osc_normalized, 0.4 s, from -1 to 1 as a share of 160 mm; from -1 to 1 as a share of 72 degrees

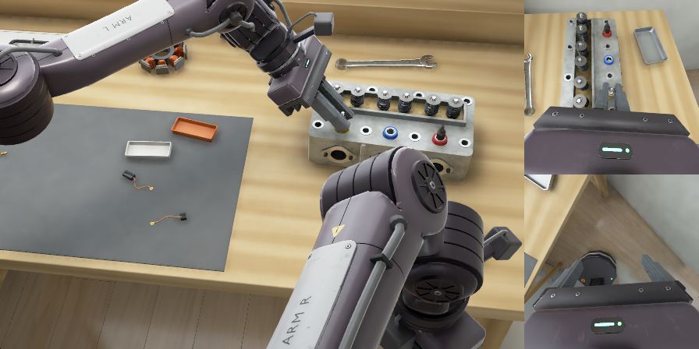R 564 -243 166, 0 0 -100, 0 -100 0, 110. L 780 103 84, 37 -57 -74, -83 -55 0, 11. Camera 286 -410 875, 34 51 -79, 80 -60 -4

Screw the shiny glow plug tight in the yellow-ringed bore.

[0.003, -0.001, -0.001, 0.000, 0.000, 0.000, -1.00, -0.006, -0.004, -0.002, 0.000, 0.002, -0.049, 1.00]
